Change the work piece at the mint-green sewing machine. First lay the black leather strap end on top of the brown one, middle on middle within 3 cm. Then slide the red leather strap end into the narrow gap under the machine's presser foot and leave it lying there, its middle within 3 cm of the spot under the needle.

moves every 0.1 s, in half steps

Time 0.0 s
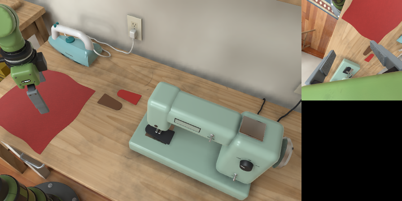C554 R426633344500600500467500594104

R500500500500500500460
R509504501499502498460
R523512501499506492460
R545526502499514485460
R566538503499522477464
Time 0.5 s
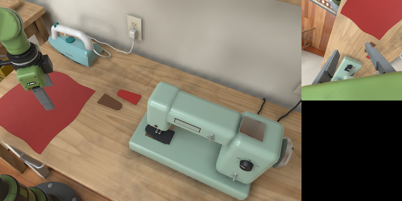C554 R431637344506600499472502596068

R582546505499526473500
R588548505499526471500
R590548504499526471500
R590548504498528469500
R589546502498528469500
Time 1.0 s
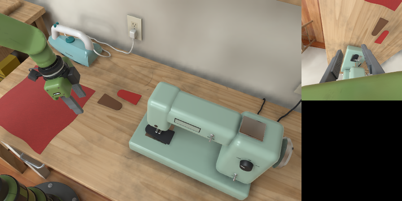C554 R453648345529595494496508600053

R590548504498528469500
R588546505498526469500
R586546505500526468500
R583544504500528468500
R577540504500528468500
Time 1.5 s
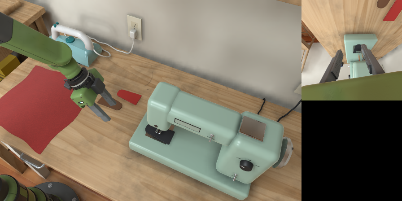C554 R471659346548587485518507598053

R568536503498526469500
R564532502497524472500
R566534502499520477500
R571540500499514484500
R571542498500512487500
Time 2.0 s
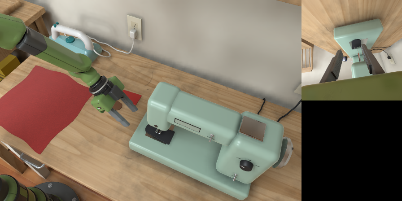C554 R490669346561575473538502593053

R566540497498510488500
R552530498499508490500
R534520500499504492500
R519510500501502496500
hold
